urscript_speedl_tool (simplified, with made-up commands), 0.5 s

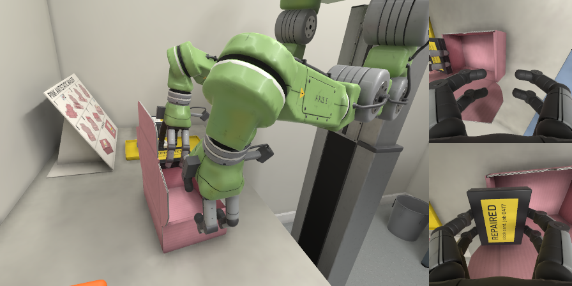R -103 287 581, -13 99 -5, 38 0 -93, 83, tips 19 -49 146, 18 49 146, -18 49 147, -18 -49 147. L -4 260 339, -17 90 40, 37 43 -83, 43, tips 19 30 130, 18 -29 130, -18 -29 131, -18 29 131. Base. Camera 410, 3 39 92, 100 -7 0

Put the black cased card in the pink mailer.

right: speedl(in_tool([0.016, 0.160, 0.104, -0.01, 0.00, -0.10]), a=5)
right: rq_move(118)
right: set_thumb([0.000, 0.000, 0.000])
right: set_index([0.000, 0.000, 0.000])
right: set_middle([0.000, 0.000, 0.000])
right: set_ring([0.000, 0.000, 0.000])
left: speedl(in_tool([0.000, 0.000, 0.000, 0.00, 0.00, 0.00]), a=5)
left: rq_move(169)
left: set_thumb([0.000, 0.000, 0.000])
left: set_index([0.000, 0.000, 0.000])
left: set_middle([0.000, 0.000, 0.000])
left: set_ring([0.000, 0.000, 0.000])
set_base([0.000, 0.000, 0.000])
